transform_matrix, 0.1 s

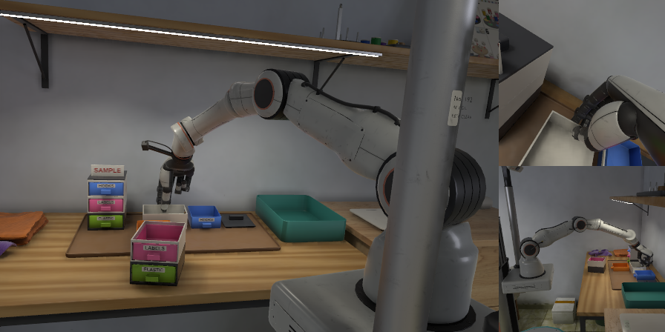R 909 202 56, 2 12 -99, 99 -16 0, 0, tips 21 56 176, 34 74 178, 9 75 177, -14 57 91, -30 56 82. Base. Camera -335 474 421, 90 -41 -17, -40 -91 7
matrix: 0.160 0.987 0.020 0.909 0.980 -0.161 0.117 0.202 0.119 0.001 -0.993 0.056; gripper: 0.000; thumb: 0.021 0.056 0.176; index: 0.034 0.074 0.178; middle: 0.009 0.075 0.177; ring: -0.014 0.057 0.091; little: -0.030 0.056 0.082
base: 0.000 0.000 0.000

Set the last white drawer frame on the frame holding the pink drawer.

matrix: 0.159 0.987 0.021 0.909 0.980 -0.160 0.117 0.203 0.119 0.002 -0.993 0.071; thumb: 0.024 0.084 0.164; index: 0.030 0.061 0.172; middle: 0.008 0.062 0.171; ring: -0.014 0.057 0.087; little: -0.029 0.057 0.079
